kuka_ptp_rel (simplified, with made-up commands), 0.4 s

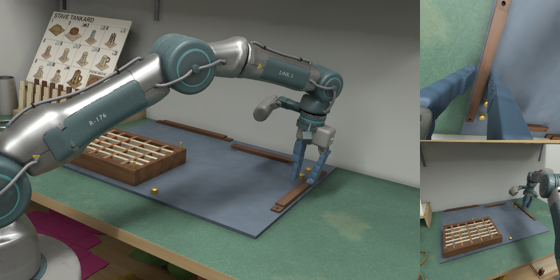R joints 27 56 49 6 78 -28, 686 -302 54, 0 12 -99, 0 99 12, 28. Torso joints 78. Base. Camera -371 -696 506, 80 51 -32, 55 -83 6

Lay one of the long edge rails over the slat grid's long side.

PTP_REL {A1 -0.11, A2 0.44, A3 1.84, A4 0.07, A5 -2.28, A6 -0.15}
